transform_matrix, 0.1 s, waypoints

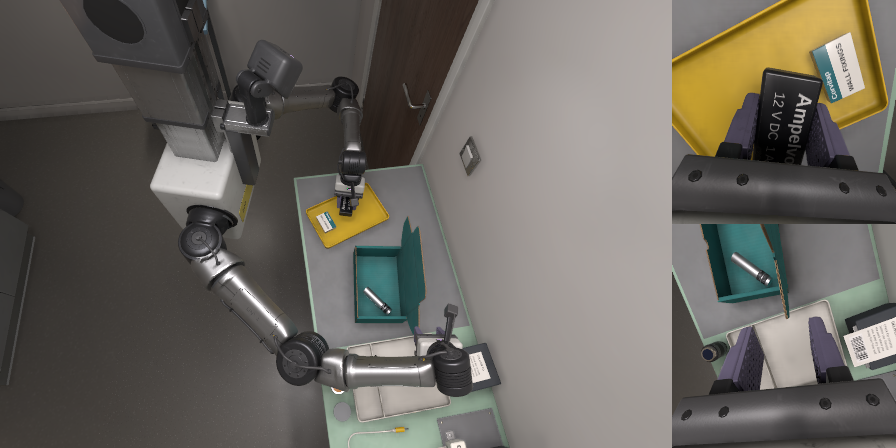R 636 -369 280, -6 52 -86, 99 13 1, 45. L 393 74 84, 0 -36 -93, -100 -2 0, 45. Base. Camera 370 -533 1220, 0 42 -91, 99 13 6
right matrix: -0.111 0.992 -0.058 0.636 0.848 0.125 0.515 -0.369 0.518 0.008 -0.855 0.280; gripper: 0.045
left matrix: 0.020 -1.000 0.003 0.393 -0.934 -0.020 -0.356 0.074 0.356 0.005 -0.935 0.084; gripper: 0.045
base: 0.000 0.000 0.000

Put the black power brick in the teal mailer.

right matrix: -0.108 0.993 -0.054 0.635 0.849 0.120 0.514 -0.369 0.516 0.010 -0.856 0.280
left matrix: 0.024 -1.000 0.009 0.406 -0.934 -0.026 -0.357 0.056 0.357 0.000 -0.934 0.093; gripper: 0.039
